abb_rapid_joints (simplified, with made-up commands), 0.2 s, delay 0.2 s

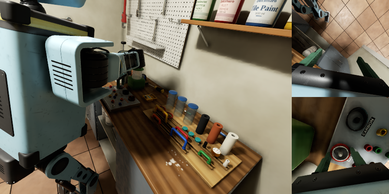R joints 98 1 -108 55 -83 73 140, 549 -12 49, 0 -1 -100, -100 -7 0, 60. L joints -12 69 42 134 87 -115 32, 253 447 200, 0 -1 -100, 0 100 -1, 110. Torso joints 499. Base. Camera -287 -562 538, 81 31 -50, 42 -90 12
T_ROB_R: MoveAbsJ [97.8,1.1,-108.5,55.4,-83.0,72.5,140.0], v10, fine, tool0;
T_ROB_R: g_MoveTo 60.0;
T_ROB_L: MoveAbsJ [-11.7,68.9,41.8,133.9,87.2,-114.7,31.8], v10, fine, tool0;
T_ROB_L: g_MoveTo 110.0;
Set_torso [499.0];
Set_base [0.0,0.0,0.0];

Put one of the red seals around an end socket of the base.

T_ROB_R: MoveAbsJ [96.2,0.6,-109.0,54.0,-83.6,71.3,139.5], v60, fine, tool0;
T_ROB_R: g_MoveTo 47.0;
T_ROB_L: MoveAbsJ [-11.5,69.1,41.9,133.8,87.4,-114.7,31.9], v10, fine, tool0;
Set_base [0.0,-0.1,0.0];
